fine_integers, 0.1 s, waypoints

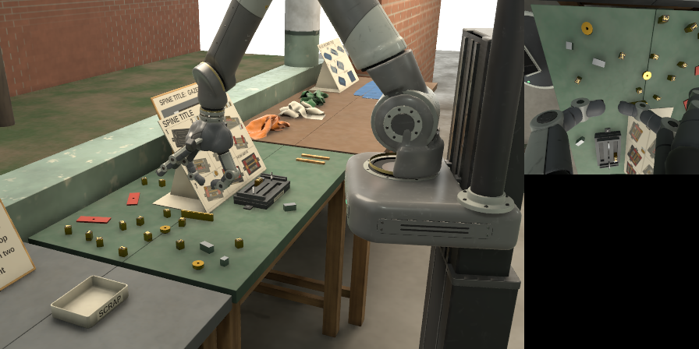R 499 -214 956, 10 -4 -99, 93 -36 11, 19, tips 0 -22 158, 30 124 157, 0 20 160, -30 125 157. Base. Camera 214 1041 1462, 11 -93 -35, -99 -12 0
49942,-21376,95609,25124,17259,888,1909,0,-2214,15766,3034,12428,15723,0,2024,16041,-3034,12453,15688,0,0,0

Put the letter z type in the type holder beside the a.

51088,-18264,93799,21235,22166,1175,1823,0,-2242,15850,3034,12434,15717,0,1946,16026,-3034,12422,15719,0,-1,0
